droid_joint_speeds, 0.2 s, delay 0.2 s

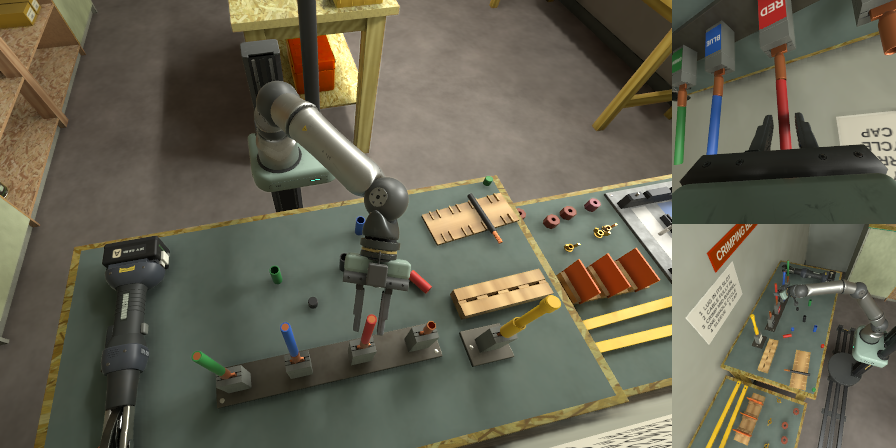R joints 0 38 32 56 -69 56 -116, 803 105 1321, 79 -30 -54, 36 93 0, 31. Torso joints 578. Base. Camera 958 6 1938, -51 12 -85, 21 98 1

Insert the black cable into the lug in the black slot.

[0.01, -0.22, 0.01, 0.23, 0.05, 0.05, 0.08, 0.72, 0.000, 0.000, 0.000, 0.00]
